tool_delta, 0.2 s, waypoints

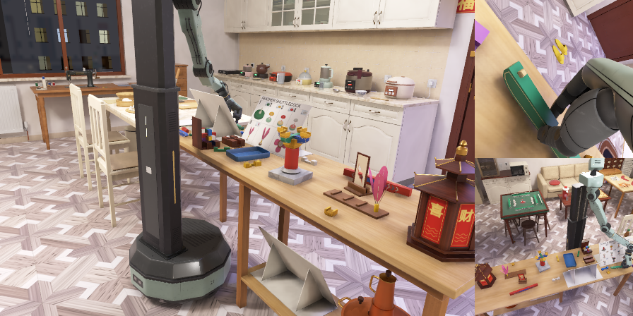R -11 513 2369, 6 91 -41, 82 19 54, 5, tips 23 38 149, 21 70 150, 8 53 79, -13 49 70. Base. Camera 556, 1 31 95, 100 -2 0

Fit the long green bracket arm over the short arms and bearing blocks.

R498499495500500500495t504528490i505473488m500500500r500500501
